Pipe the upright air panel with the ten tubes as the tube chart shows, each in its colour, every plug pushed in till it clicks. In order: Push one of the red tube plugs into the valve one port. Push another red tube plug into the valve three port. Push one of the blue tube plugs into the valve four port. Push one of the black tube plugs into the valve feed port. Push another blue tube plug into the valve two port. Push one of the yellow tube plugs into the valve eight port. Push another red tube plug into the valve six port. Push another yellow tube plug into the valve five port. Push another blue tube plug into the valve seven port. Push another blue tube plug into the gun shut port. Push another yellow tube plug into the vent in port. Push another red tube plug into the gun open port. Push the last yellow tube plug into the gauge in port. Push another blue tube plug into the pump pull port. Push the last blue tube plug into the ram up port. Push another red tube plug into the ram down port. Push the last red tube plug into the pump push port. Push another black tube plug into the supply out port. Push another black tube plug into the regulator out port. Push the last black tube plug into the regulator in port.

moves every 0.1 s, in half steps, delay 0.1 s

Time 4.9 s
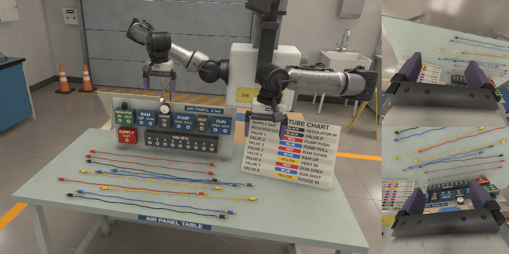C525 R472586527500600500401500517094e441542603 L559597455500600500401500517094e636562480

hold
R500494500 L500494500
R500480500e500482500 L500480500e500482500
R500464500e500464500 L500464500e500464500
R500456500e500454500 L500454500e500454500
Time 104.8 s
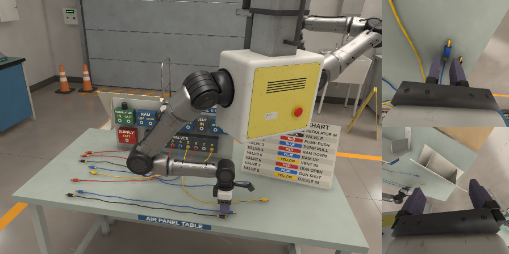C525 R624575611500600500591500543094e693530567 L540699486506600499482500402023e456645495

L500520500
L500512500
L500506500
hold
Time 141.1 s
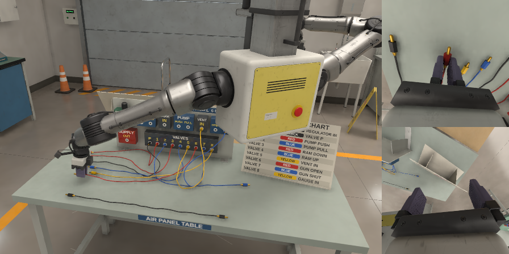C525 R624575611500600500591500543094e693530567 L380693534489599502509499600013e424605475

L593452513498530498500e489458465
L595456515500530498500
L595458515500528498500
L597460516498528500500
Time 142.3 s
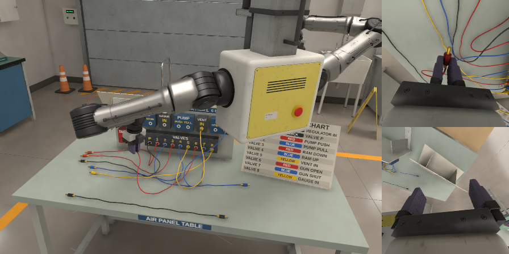C525 R624575611500600500591500543094e693530567 L441665544492599507568500573013e421595467

L598468518500530498500
L601468516500530498500
L600470518500530500500
L598472518498528500500
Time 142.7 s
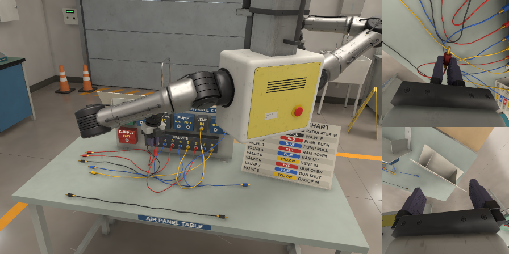C525 R624575611500600500591500543094e693530567 L463658548494599509583500556013e421599476

L600474520498528500500
L600476520500530500500e522532587
L602480521500530500500
L600484522500530500500
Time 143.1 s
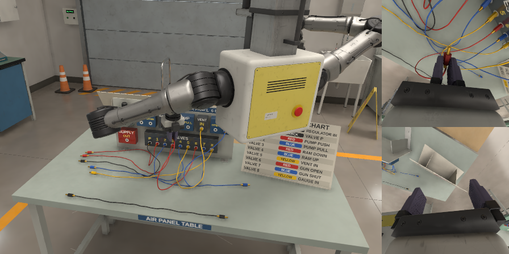C525 R624575611500600500591500543094e693530567 L487652552496599510594500534013e427609498

L601492525500530500500
L601498525500530498500
L602504529500532498500
L597510532500532500500e566524591
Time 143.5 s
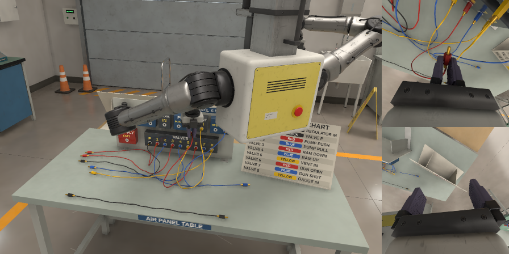C525 R624575611500600500591500543094e693530567 L507650557498599511599500515013e436615514

L590516539500528500500e566516582
L579520542500526500500
L560520542500522500500
L542518542500516498500
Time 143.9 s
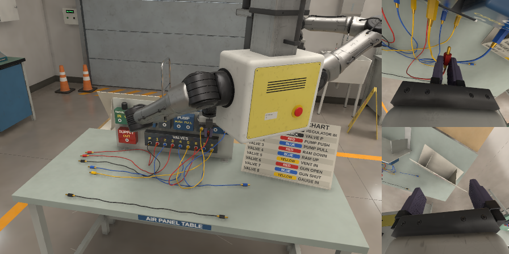C525 R624575611500600500591500543094e693530567 L526653565500599511600501493013e450619531

L523512536500510498500
L511508525500506500500
L503504513
hold
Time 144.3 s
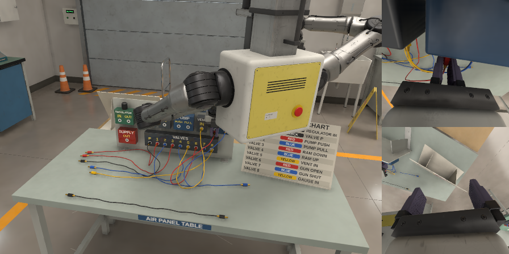C525 R624575611500600500591500543094e693530567 L533657572501599510599500484013e457620537

hold
L500500500
hold
hold
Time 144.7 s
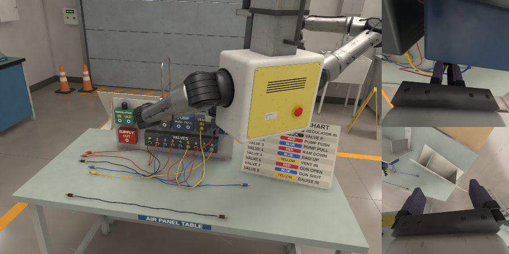C525 R624575611500600500591500543094e693530567 L533657573502599511599500484013e457620537

hold
hold
hold
hold
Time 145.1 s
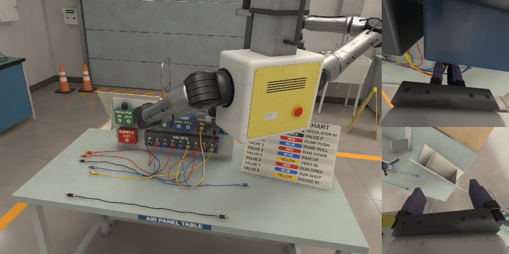C525 R624575611500600500591500543094e693530567 L533657573502599510599500484013e457620537

L500500502
L501498506500502500500
L502498509
L504498511
L502498511
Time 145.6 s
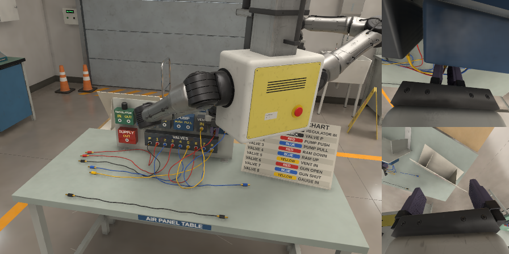C525 R624575611500600500591500543094e693530567 L533656574502599510598500483013e457620538

L502498511
L501496513
L503494515502500498500
L502494517
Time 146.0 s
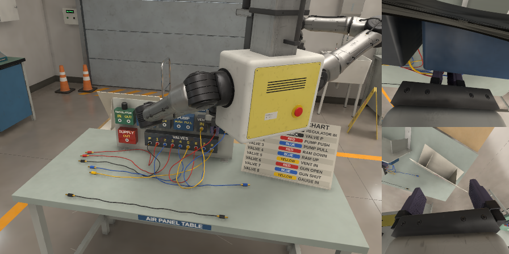C525 R624575611500600500590500543094e693530567 L533656576501600510598500483013e458619539

L502494517504500499500
L504494519
L505494524506500499500
L504494528509500498500
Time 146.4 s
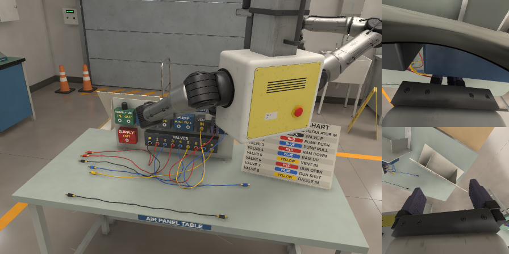C525 R624575611500600500590500543094e693530567 L533656577502600509598500483013e459619540

L505494524
hold
L503494521
hold
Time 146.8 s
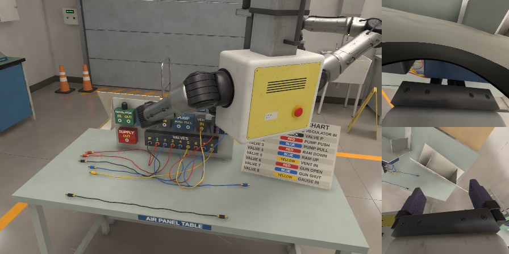C525 R624575611500600500590500543094e693530567 L534656578502599511598500483013e459619540

hold
L503496513502500500500
L503496507500500500513
L503496507500500500500
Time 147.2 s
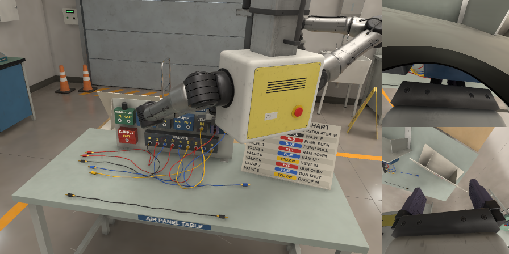C525 R624575611500600500591500543094e693530567 L534656578502600510598500483013e459619540

hold
L502500502500500500500
L497500495500498500500
L495494485500494500500
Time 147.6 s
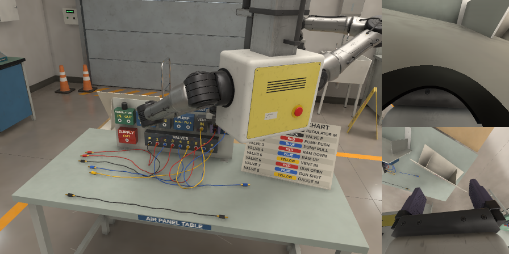C525 R624575611500600500591500543094e693530567 L534656579502599510599500483026e459619540

L490484471500488500500
L479468456500480500500
L464450449500474500500e458470485
L444436457498470500500e439440486
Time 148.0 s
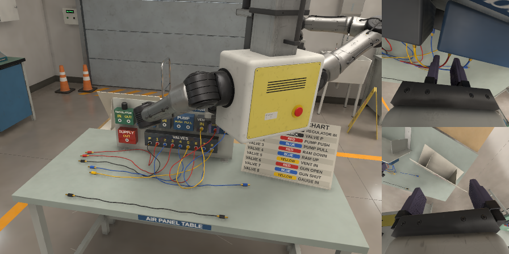C525 R624575611500600500591500543094e693530567 L531651572501599510600500494026e456619538

L427434467498468502500e428420482
L413452474498468500500e424434456
L401474476498468500500
L394500478498468500500
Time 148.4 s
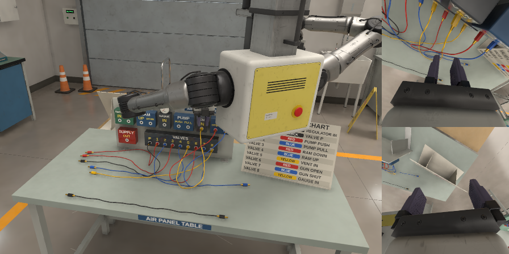C525 R624575611500600500591500543094e693530567 L514639565499600510598500518026e442605532

L395520485498468500500
L396532487498470502500
L399534486500470502500
L401538486500468500500
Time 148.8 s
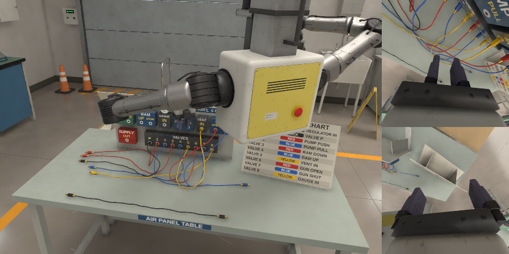C525 R624575611500600500591500543094e693530567 L491644561496600507592500540026e429602512

L400540488500470500500
L400540488500470500500
L401542486500470500500
L401542486500472500500
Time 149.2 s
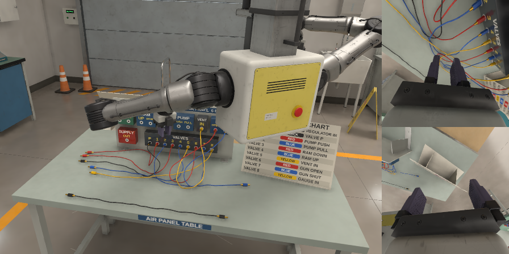C525 R624575611500600500591500543094e693530567 L470652559495600506580500560026e423600493

L403542486500472500500
L402542488500472500500
L402542488500474502500
L403542486500476502500
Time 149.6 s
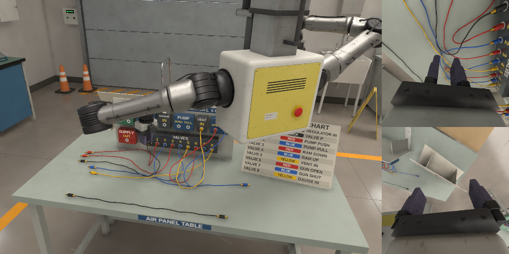C525 R624575611500600500591500543094e693530567 L448662556494600505565500576026e421598481

L403544484500476500500
L401544486500474500500
L401544486500474500500
L403542486500476500500
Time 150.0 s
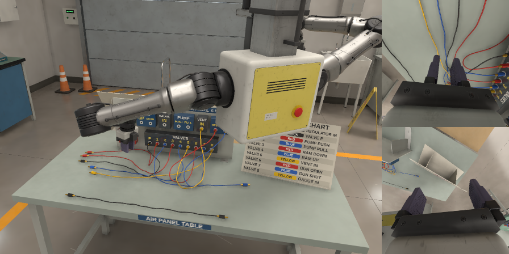C525 R624575611500600500591500543094e693530567 L426671553493600503550501587026e421597475

L405542487500478500500e501502504
L407542487502478500500
L410540490502478500500
L423536489500482500500
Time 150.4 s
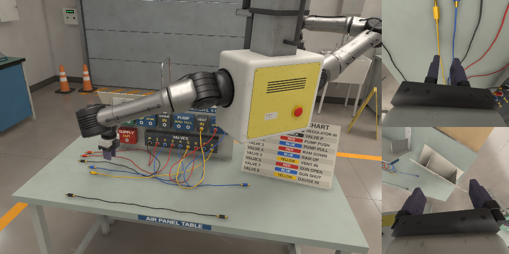C525 R624575611500600500591500543094e693530567 L405681550494600502534500594026e421598476

L434530491500484502500
L450522495500488502500
L464516496500492500500
L482508498500496500500
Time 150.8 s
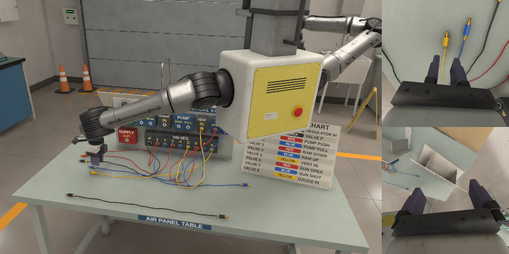C525 R624575611500600500591500543094e693530567 L392686548493600501524500597026e422602480

hold
hold
hold
L500500500
L502508500500498500500
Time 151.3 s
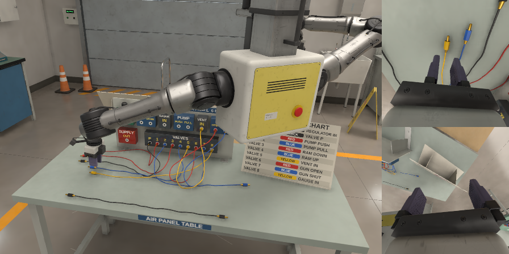C525 R624575611500600500591500543094e693530567 L391687548493600501522500597026e423603481

L504520501500494500500
L505534503500494500500
L505548503500494500500
L502550500
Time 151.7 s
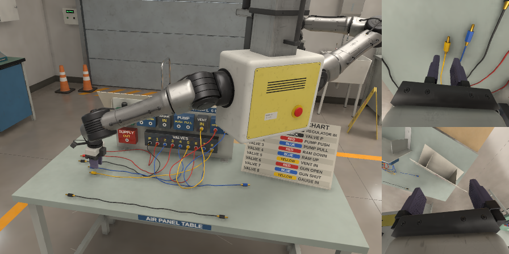C525 R624575611500600500591500543094e693530567 L391691548493600501520500598026e424605482

L502544500502498500500
L500534500
L500524500
L500516500
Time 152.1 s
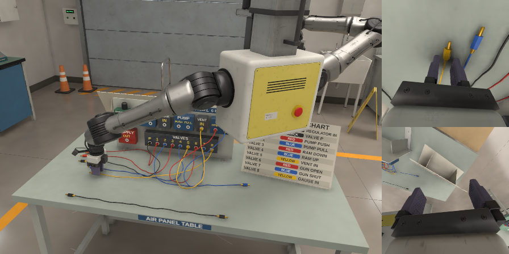C525 R624575611500600500591500543094e693530567 L392701548493600501518500598026e426611486

L500510500
hold
L500506500500500500474
hold
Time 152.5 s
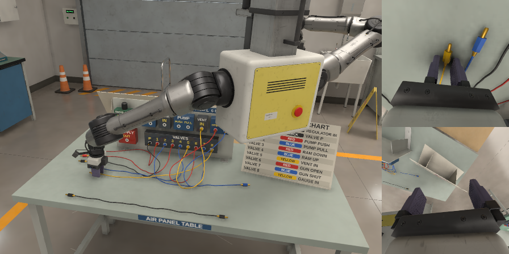C525 R624575611500600500591500543094e693530567 L392703548493600501517500598026e427612487

hold
hold
L500506500
hold
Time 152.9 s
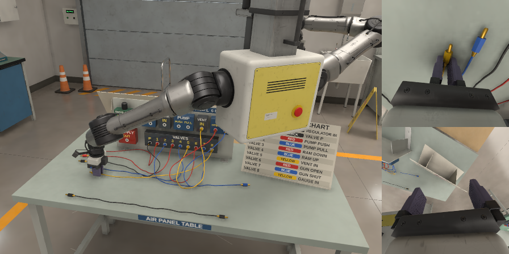C525 R624575611500600500591500543094e693530567 L392703548494600501518500598013e427612487

hold
hold
L502488500500506500500
L506468501500514500500
L515448505500522500500e482466478
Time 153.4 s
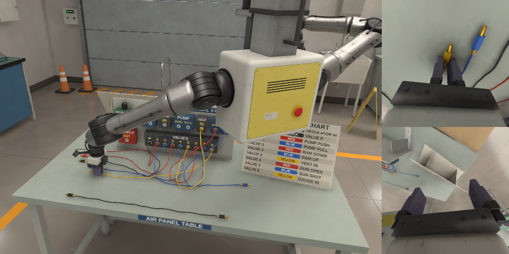C525 R624575611500600500591500543094e693530567 L392701549494600502521500598013e427612487

L530440511500530500500e481458477
L545444518500536500500
L559452521498536500500
L567456523498536498500
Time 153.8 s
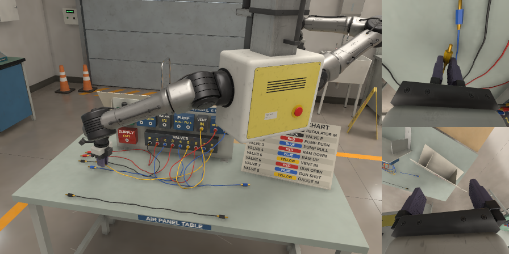C525 R624575611500600500591500543094e693530567 L400689551494600503543500590013e423604482

L569460524500536498500
L569462524500536500500
L570464524500536500500
L570466524500536500500
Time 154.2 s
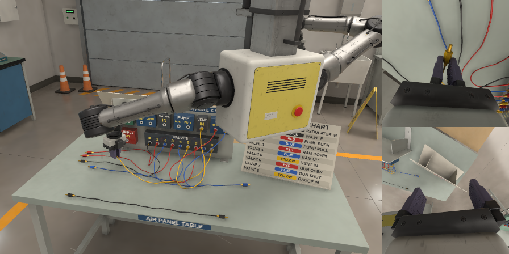C525 R624575611500600500591500543094e693530567 L415680556495600504566500575013e422601480

L569466524500536498500
L568464525498536498500
L569466524498536500500
L569466524500536500500e498492520
